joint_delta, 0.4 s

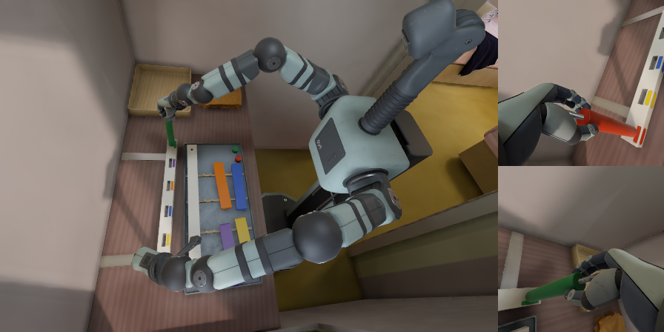R joints 121 -2 9 72 36 -18 27, 655 -253 1002, 0 0 -100, 73 -69 0, 21, tips 11 22 104, 20 56 105, 5 55 105, -9 36 47. L joints 120 19 1 66 -17 -24 -35, 665 273 1004, 1 0 -100, -89 45 -1, 21, tips 12 -20 104, 20 -53 105, 6 -55 105, -9 -36 47. Torso joints 781. Base. Camera 545 392 1727, -22 -49 -84, -98 11 19

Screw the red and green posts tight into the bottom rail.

R419434480333640336603485t504519494i498490497m499492496r500500500 L400542542315359310392485t502481494i498509497m499510496r500499500 B500500500
